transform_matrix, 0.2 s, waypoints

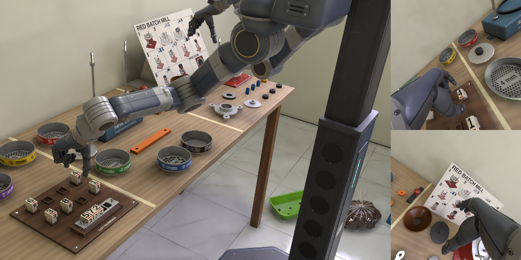R 553 -248 251, 0 0 -100, 100 0 0, 96, tips 15 -12 123, 21 106 124, 4 106 125, -13 107 122, -28 104 102. L 440 484 60, 0 0 -100, -100 -8 0, 35, tips 15 -12 124, 15 -81 125, 6 -43 74, -10 -40 66, -21 -39 60. Base. Camera -370 1111 742, 49 -73 -48, -81 -59 7
right matrix: 0.000 1.000 -0.002 0.553 1.000 0.000 0.001 -0.248 0.001 -0.002 -1.000 0.251; gripper: 0.096; thumb: 0.015 -0.012 0.123; index: 0.021 0.106 0.124; middle: 0.004 0.106 0.125; ring: -0.013 0.107 0.122; little: -0.028 0.104 0.102
left matrix: 0.079 -0.997 0.000 0.440 -0.997 -0.079 0.002 0.484 -0.002 0.000 -1.000 0.060; gripper: 0.035; thumb: 0.015 -0.012 0.124; index: 0.015 -0.081 0.125; middle: 0.006 -0.043 0.074; ring: -0.010 -0.040 0.066; little: -0.021 -0.039 0.060
base: 0.000 0.000 0.000

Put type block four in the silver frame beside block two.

right matrix: 0.000 1.000 -0.001 0.553 1.000 0.000 0.001 -0.248 0.001 -0.001 -1.000 0.251
left matrix: 0.070 -0.998 -0.001 0.441 -0.998 -0.070 0.001 0.484 -0.001 0.001 -1.000 0.054; gripper: 0.026; thumb: 0.015 -0.021 0.124; index: 0.015 -0.072 0.125; middle: 0.006 -0.044 0.073; ring: -0.010 -0.040 0.065
